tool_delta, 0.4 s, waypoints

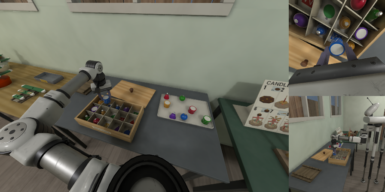R -263 468 464, -1 100 -1, -91 -1 -41, 44. Base. Camera 582, 0 70 72, 100 0 0

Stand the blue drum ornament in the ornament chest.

R501497527500500500497 B500500500
